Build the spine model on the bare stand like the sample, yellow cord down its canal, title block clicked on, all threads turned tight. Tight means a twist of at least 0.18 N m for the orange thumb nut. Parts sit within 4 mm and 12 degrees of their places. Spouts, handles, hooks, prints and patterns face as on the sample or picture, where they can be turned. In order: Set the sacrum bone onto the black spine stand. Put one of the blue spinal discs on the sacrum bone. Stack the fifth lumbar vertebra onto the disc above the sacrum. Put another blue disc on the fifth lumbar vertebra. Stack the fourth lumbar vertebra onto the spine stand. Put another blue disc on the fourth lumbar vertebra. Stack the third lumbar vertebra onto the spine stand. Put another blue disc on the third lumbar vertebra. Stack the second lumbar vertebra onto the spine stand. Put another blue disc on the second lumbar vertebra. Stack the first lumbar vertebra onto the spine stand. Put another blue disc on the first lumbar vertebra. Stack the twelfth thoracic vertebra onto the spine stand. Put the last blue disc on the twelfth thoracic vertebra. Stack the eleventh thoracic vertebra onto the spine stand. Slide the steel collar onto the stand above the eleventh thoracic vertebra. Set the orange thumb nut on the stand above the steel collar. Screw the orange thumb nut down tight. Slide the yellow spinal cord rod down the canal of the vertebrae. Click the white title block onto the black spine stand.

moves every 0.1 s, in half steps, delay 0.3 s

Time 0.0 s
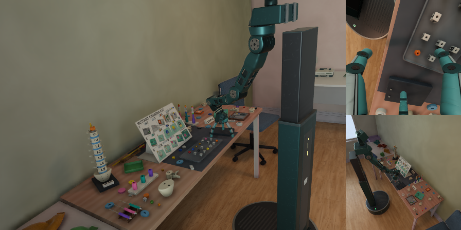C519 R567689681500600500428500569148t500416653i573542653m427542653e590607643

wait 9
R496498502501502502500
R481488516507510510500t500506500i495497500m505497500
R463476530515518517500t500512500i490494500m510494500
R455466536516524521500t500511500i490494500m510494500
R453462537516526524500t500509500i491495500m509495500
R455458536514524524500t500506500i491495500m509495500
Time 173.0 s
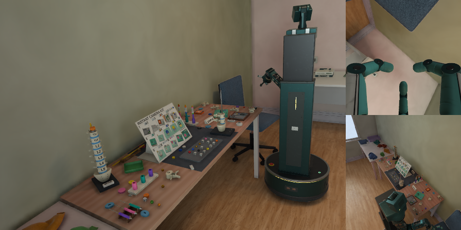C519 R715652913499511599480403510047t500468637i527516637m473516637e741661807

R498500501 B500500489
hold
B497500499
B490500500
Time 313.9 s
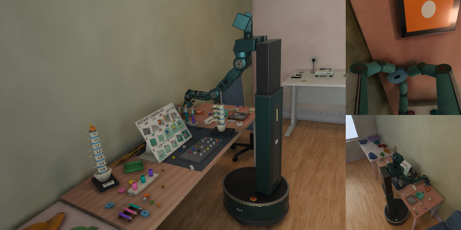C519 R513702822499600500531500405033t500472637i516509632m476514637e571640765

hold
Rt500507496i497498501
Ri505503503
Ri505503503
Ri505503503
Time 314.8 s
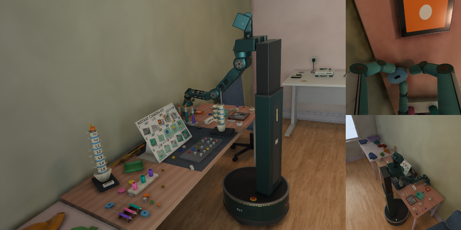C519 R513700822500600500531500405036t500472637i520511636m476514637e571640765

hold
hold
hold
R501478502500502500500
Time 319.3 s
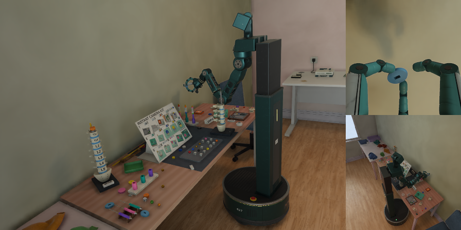C519 R512628815411519542475404491042t500472636i527516639m476514637e587651760

R498466494485528521500
R500468494486524519500
R500480496492516512500
hold
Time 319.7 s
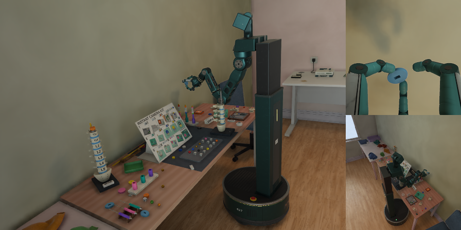C519 R512620814419511557490401505042t500472636i527516639m476514637e585651758

hold
R500500500
hold
B496500499
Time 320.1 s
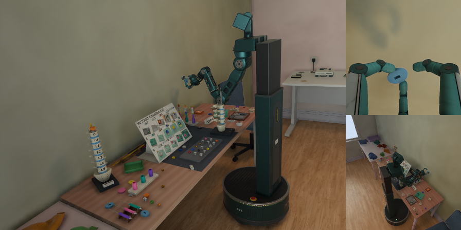C519 R512616814426508566500401512042t500472636i527516639m476514637e582650757

B488500496
B479500494
B470500492
B462500490
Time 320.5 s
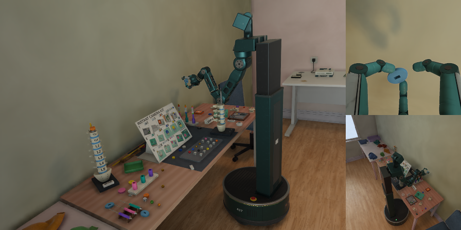C519 R512616814426508566499401512042t500472636i527516639m476514637e582650757

B455500487
R502498499498500501500 B448501485
B442501482
R502498499 B437501481
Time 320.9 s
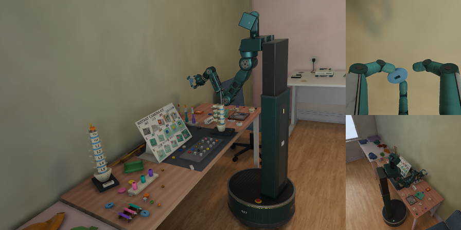C519 R525616808428508569500401512042t500472636i527516639m476514637e592650751

B433501480
B429501477
B426501476
B425502476
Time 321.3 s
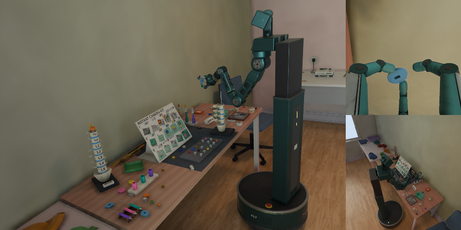C519 R548616797431509572501401513042t500472636i527516639m476514637e610650737

B426502475
B427502476
B429501479
B432501479
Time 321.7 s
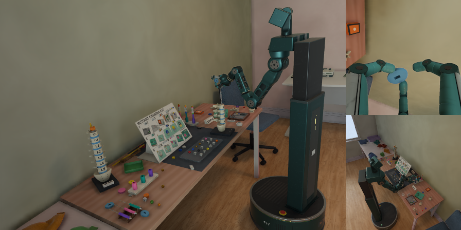C519 R577616782437509577502401513042t500472636i527516639m476514637e634650718

B436501479
R501500502 B441501480
B447501483
R497502502 B454501485
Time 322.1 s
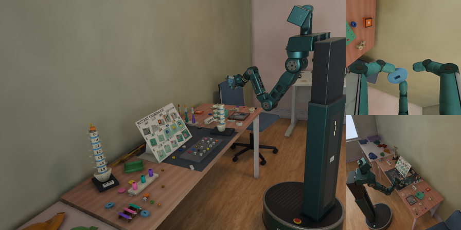C519 R602616765441508581503401512042t500472636i527516639m476514637e656650697

B462501488
B469501491
B477500494
B486500497
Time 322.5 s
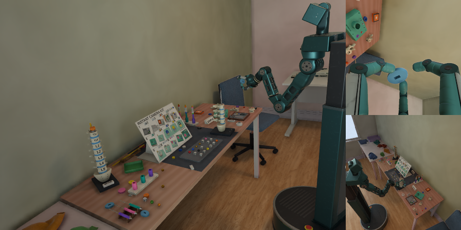C519 R621616752446508583503401512042t500472636i527516639m476514637e672650681

hold
hold
hold
hold
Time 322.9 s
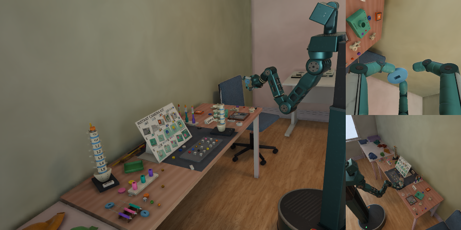C519 R627616746447508584504401512042t500472636i527516639m476514637e678650673

hold
hold
hold
hold
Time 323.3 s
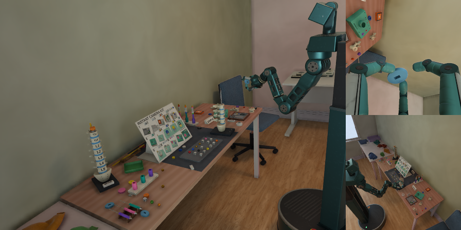C519 R626616747447509584503401512042t500472636i527516639m476514637e678650673

hold
hold
R498496501498502501500
R487486513493508511500
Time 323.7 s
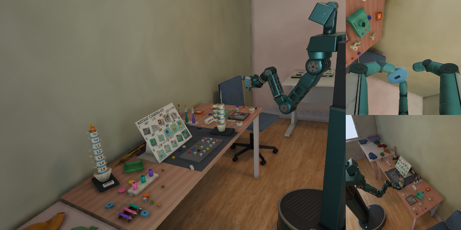C519 R627616747447509584503401512042t500472636i527516639m476514637e678650673

R473474524486514521500
R467466529480516526500
R466466528480516526500
R468466524479518525500
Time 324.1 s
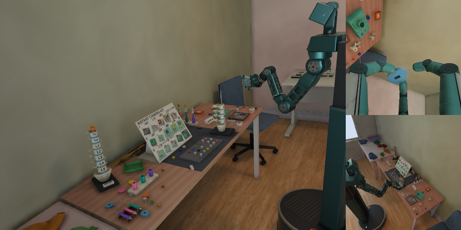C519 R625614749450509586509402515042t500472636i527516639m476514637e677649674

R468464521479518525500
R468464518477518526500
R467466514477516526500
R468466511478516523500
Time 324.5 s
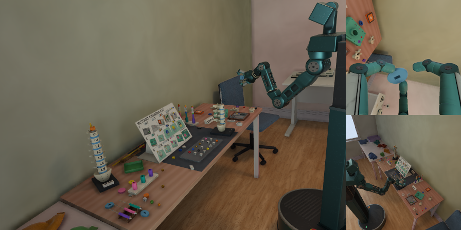C519 R619607755459513590529408527042t500472636i527516639m476514637e669642681

R469466509476516522500
R468464505475516523500
R470464501475516523500
R470466498476516522500
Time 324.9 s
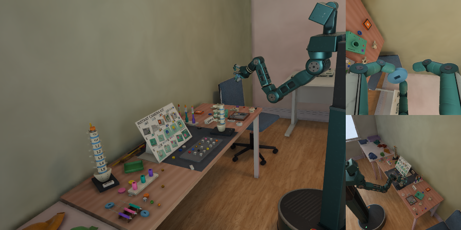C519 R612600758467522592548420536042t500472636i527516639m476514637e662633686

R469466494475516520500
R470464491472516520500
R472464487472516520500
R472472481471516518500
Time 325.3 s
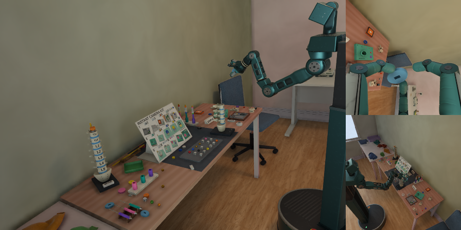C519 R606594758474534590564436542042t500472636i527516639m476514637e655622690

R471480474471516515500
R474494467470518511500
R476506460471518508500
R476518458468518505500
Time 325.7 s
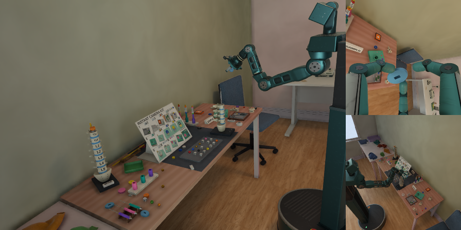C519 R600588754479549585577455545042t500472636i527516639m476514637e649611692

R478522456468518505500
R478524456467518504500
R476524455467520504500
R476524455468520502500
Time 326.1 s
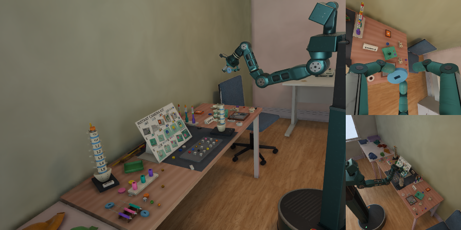C519 R595590746486566574585469543042t500472636i527516639m476514637e643604690

R476522458470518504500
R478524456468518505500
R478524456468518505500
R478524456468518505500
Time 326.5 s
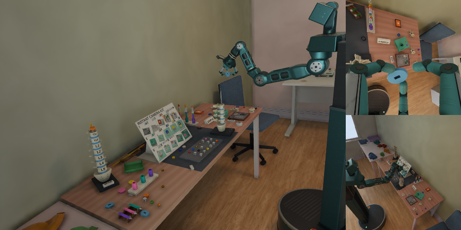C519 R590595736494581559591480536042t500472636i527516639m476514637e639601687

R476524458467518504500
R479526458467520504500
R479526458468520505500
R478524456468518505500
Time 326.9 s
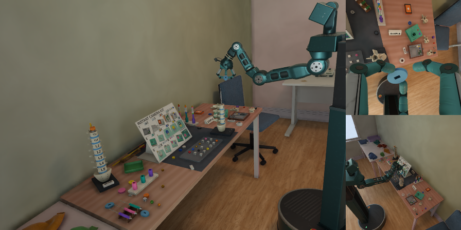C519 R586601727498592539596491527042t500472636i527516639m476514637e637598685

R478524456467518504500
R478524456467518504500
R479524461471518503500
R487516474481512502500
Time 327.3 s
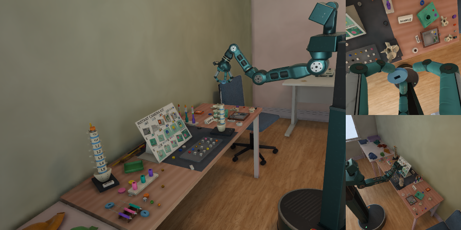C519 R581606717499599517599498515042t500472636i527516639m476514637e636597684

hold
hold
hold
hold
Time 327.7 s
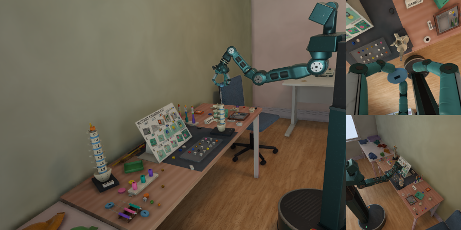C519 R578610710499600500600501504042t500472636i527516639m476514637e636598683

R494502518
R489508534
R489512537499502498500
R493516526
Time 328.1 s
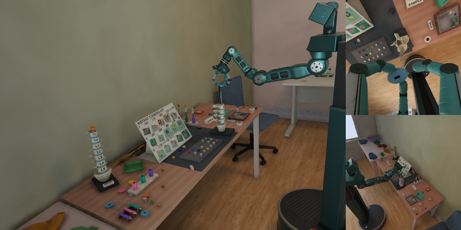C519 R578610710499600500600501504042t500472636i527516639m476514637e636598684

R497514513
R500510503
R499508498
R500508500
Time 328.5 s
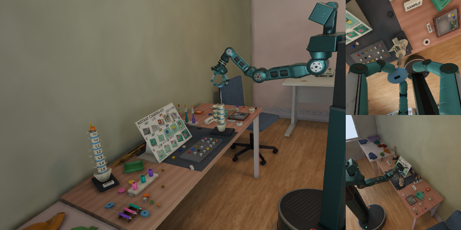C519 R576613716500600499600500503042t500472636i527516639m476514637e637594686

R500510500
R500508500
R500508500
hold
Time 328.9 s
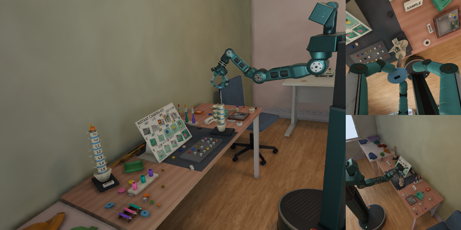C519 R576615716499600499600501503042t500472636i527516639m476514637e637595686

R500504500
hold
hold
hold
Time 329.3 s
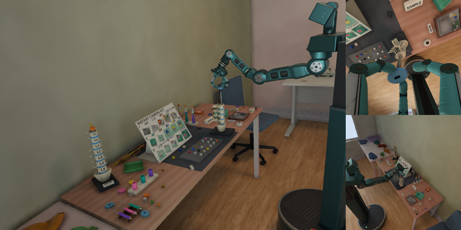C519 R575616716499600499600501503042t500472636i527516639m476514637e637597686

R502510499
R502520499
R499524498
R497518500
R500510500
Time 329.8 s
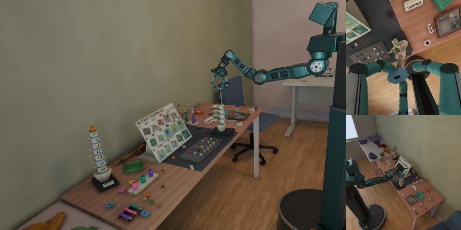C519 R575617716499600499600501503042t500472636i527516639m476514637e637597686

R504506499
R503504500
R498502501
R500502500
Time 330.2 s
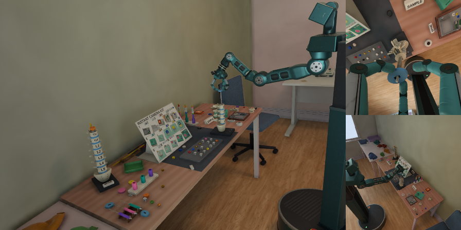C519 R575621716499600499600501503042t500472636i527516639m476514637e638600685

R503502497
R503504497
R500504500
hold
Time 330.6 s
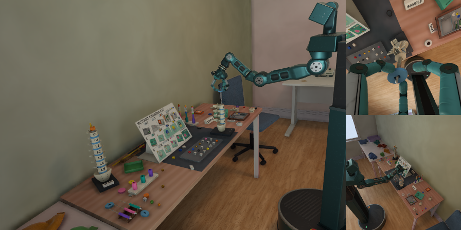C519 R575622716499600499600501503042t500472637i527516639m476514637e638601685

R500500500
hold
hold
R501510502491500505500
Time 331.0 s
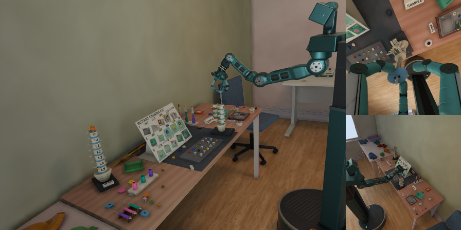C519 R576622716499600499600501503042t500472637i527516639m476514637e638601685

R501522502483500511500
R503528503477500513500
R503528503476500514500
R501528502474500513500
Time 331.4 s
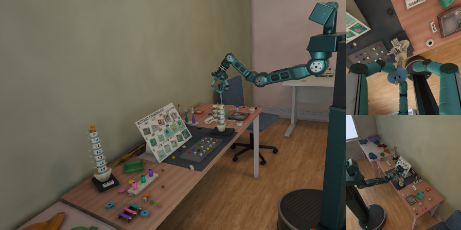C519 R575624716497600496600503503042t500472637i527516639m476514637e639602686

R501528502474500513500
R501528502474500513500
R503528503476500514500
R503526503476500514500
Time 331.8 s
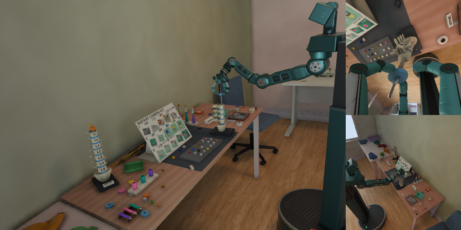C519 R575629716488597479599513502041t500472636i527516639m476514636e644606690

R501530502476500514500i501501502
R503542503480500511500
R503554503489500506500
R503552503i501501502
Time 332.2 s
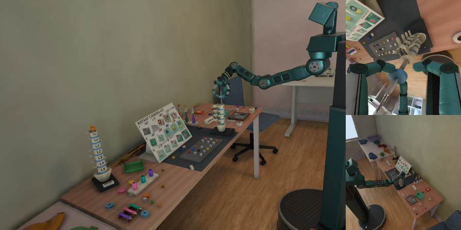C519 R575635715479590462597523499041t500472636i527516640m477513635e648608693

R503544503m507496497
R503532503500500500500i502501502
R503522503
R503512503
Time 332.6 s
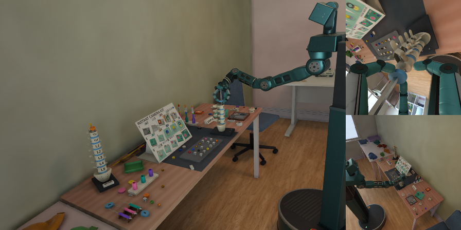C519 R575644715475586455596526497042t500472636i529517642m477513635e651612694

hold
hold
hold
Rt500505497i501501501m505497497
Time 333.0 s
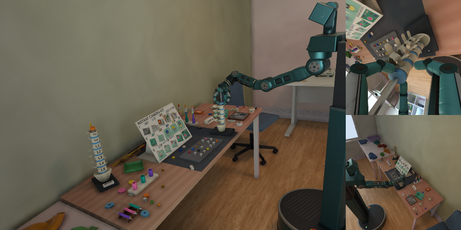C519 R575648715475586455596527497043t500472636i530517644m477513636e651613693

Rt500502499m502499499
R501498502t500499500i500500501m499500500
R501496502t500498500i501500502
R501492502t500498500i501501503m498501500
R500486500t500497500i502501504m498501500
R500478500t500496502i505503506m494504505
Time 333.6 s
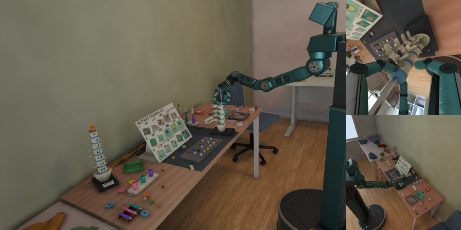C519 R575648715475586455596526497045t500472637i531518645m476514636e651613693

R499472498t500492510i510506505m490506514
R500478500t500487515i510506503m488507515
Ri506503501
Ri501501500
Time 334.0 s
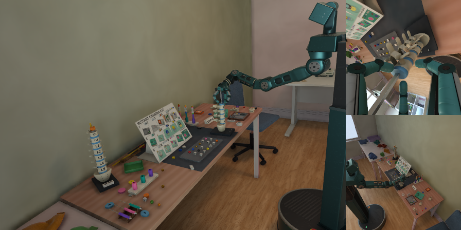C519 R575645716475586455596526497051t500468637i534520649m473515637e651612694

Ri498499500
Ri497498500
Ri497498500
R503496500
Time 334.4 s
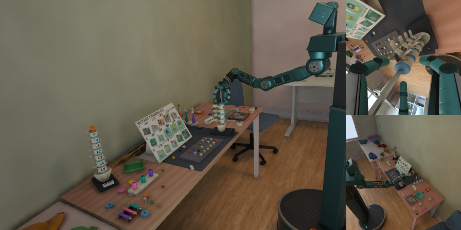C519 R575643716475586455596526497076t500456652i543525652m461522652e651612694

R513478513497506500500
R527462530495514504500
R547464549498518507500
R562484558503520510500
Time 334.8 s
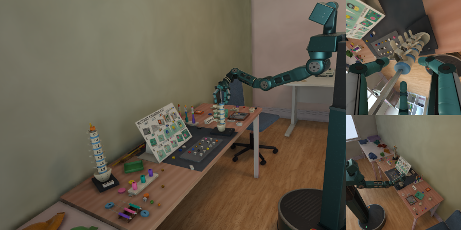C519 R575642716475586455596526497074t500455652i540523652m461522652e651612694

R563522549514512512500
R559554538526502513500
R554570529531496513500
R551572525531496513500
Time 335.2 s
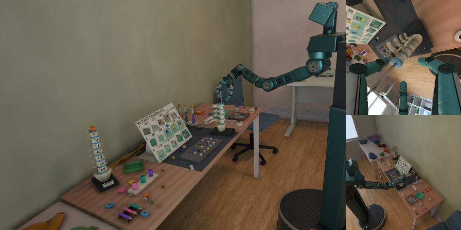C519 R584636725466584458594531486073t500455652i539523652m461522652e658616697

R553574527531496513500
R553574527531496513500
R553574527531494513500
R550572527531496513500
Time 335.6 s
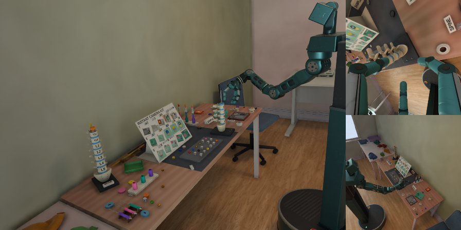C519 R595649732458587476591542493073t500455652i539523652m461522652e669631693

R547568526530496512500
R540560521526498510500
R526536513517498505500
hold
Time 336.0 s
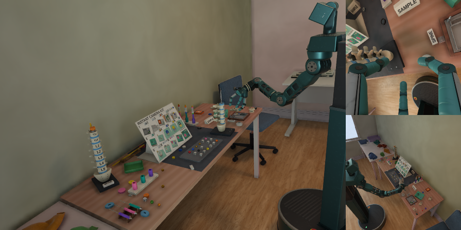C519 R605664738450586494586551506073t500455652i539523652m461522652e679642687

hold
R499500498500500500500
Rt500495500i501500500m504498500
R500500500m503498501
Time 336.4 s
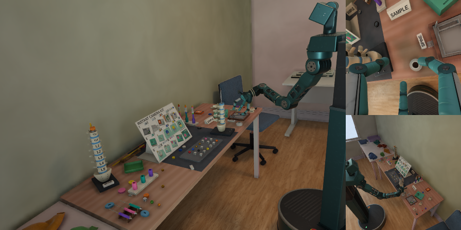C519 R611672741446584504583553514073t500455652i539523652m461522652e684647683

hold
Rm503498501
Rm503498501
Rm504498500
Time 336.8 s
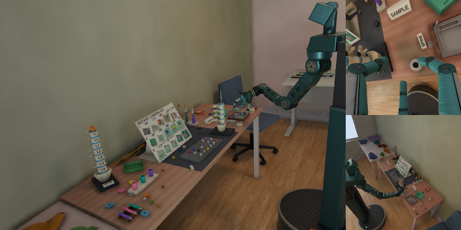C519 R611672741446584504583553514074t500452652i540523652m464521652e684647683

Rm504498500
Rm505497500
hold
Rm504497500
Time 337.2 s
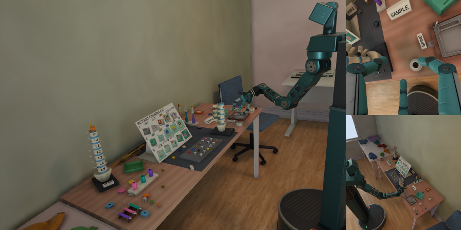C519 R611672741446584504583553514073t500450652i540523652m467519653e684647683

Rm505497499
Rm505497499
Rm505497499
hold
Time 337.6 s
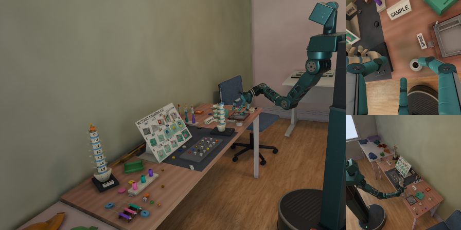C519 R611672741446584504583553514069t500450652i540523652m472516653e684647683

Rm502499500 B504500499
B512500497
B522500495
B531500493
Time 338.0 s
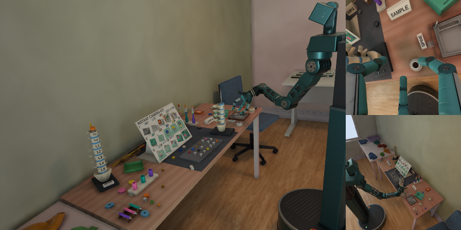C519 R611672741446584504583553514065t500450652i540523652m477513652e684647683

B539500491
B547500489
B554499488
B559499486
